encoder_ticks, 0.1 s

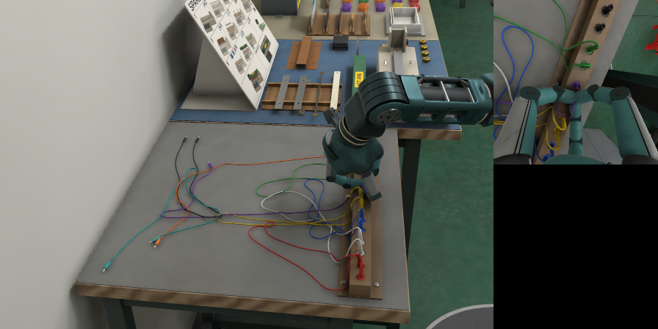R joints -24 6 97 -29 -86 -160, 395 50 31, -23 -33 -92, -97 13 20, 0, tips 0 -8 136, 7 4 136, -8 5 135. Torso joints 734. Base. Camera 433 977 677, 16 -83 -54, -99 -16 -6
1771,2112,3152,1715,1074,229,0,0,-8,136,7,4,136,-8,5,135,734,0,0,2048

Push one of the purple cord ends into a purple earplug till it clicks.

1771,2108,3171,1717,1064,222,4,0,6,124,-11,-7,118,11,-6,118,734,0,0,2048
